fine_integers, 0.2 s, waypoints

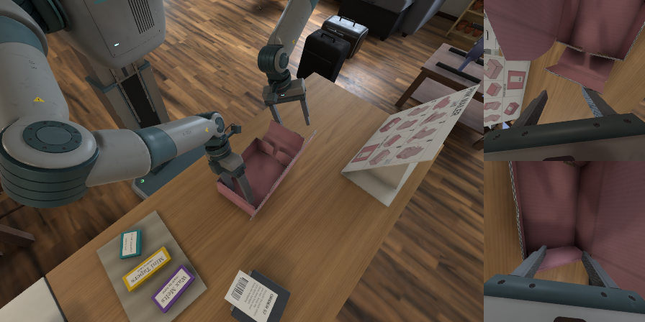R 610 -101 64, 48 -6 -87, 87 -12 48, 90. L 609 216 125, 38 18 -91, -82 -39 -42, 87. Base. Camera 785 -345 740, -31 43 -85, 79 61 2
60985,-10142,6364,20514,17915,4635,9006,60942,21618,12465,-23353,14662,-3249,8728,0,0,0

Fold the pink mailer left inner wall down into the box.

60500,-10745,4756,21051,18196,4046,8779,60947,15745,14959,-23350,14647,-3261,8737,1,-10,-2
